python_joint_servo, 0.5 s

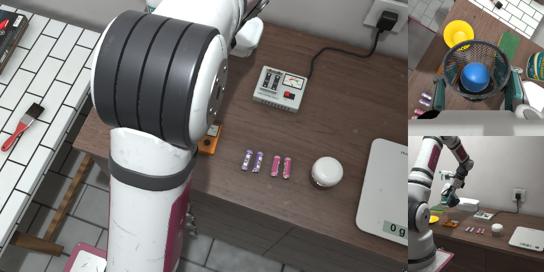R joints -6 32 -4 98 30 64 45, 795 128 142, -18 41 -89, 86 50 5, 77. Torso joints 344. Camera 401 -74 834, 36 15 -92, 34 -94 -2
arm.servo_j([-0.107, 0.554, -0.077, 1.710, 0.526, 1.124, 0.782])
arm.gripper.move(0.077)
torso.move(0.344)

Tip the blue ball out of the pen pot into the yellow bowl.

arm.servo_j([-0.290, 0.443, -0.117, 1.872, 0.310, 0.954, 0.870])
arm.gripper.move(0.065)
